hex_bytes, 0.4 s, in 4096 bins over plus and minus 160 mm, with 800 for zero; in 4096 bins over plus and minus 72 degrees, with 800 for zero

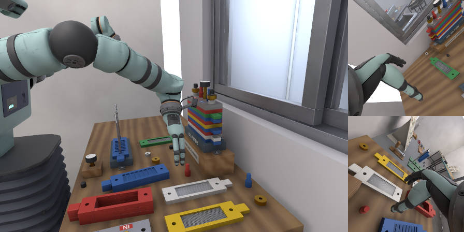R -1 273 538, -1 100 0, 6 0 -100, 71, tips 13 -3 104, 20 81 105, 6 81 105. L -200 54 948, 0 100 0, -97 0 -25, 81, tips 13 10 103, 18 -89 104, 3 -90 105. Base. Camera 1180, -1 28 96, 100 5 0

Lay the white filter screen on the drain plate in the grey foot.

93096DA208028046EE1E58008008008008008008008008008068007FF800800800000800800800800800800800800800800800800
